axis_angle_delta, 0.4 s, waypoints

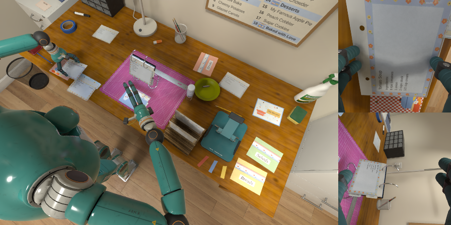R 394 -126 284, 44 88 -15, 17 8 98, 120, tips 0 -69 145, 12 68 146, -12 68 146. L 399 438 55, 2 -11 -99, -99 -14 0, 99, tips 0 60 146, 12 -56 147, -12 -56 147. Base. Camera 218 -458 948, 28 20 -94, 55 -83 -1

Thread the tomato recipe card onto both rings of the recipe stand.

right position: 0.0 0.0 0.0; rotation: -0.21 0.80 -0.56 0.1; gripper: 12.0; thumb: 0.0 0.0 0.0; index: 0.0 -0.1 0.0; middle: 0.0 0.0 0.0
left position: -7.1 5.6 -1.2; rotation: 0.63 0.09 -0.77 9.4; gripper: 8.4; thumb: 0.0 -0.8 0.1; index: 0.0 0.7 0.1; middle: 0.0 0.7 0.1
base: 0.0 0.0 0.0
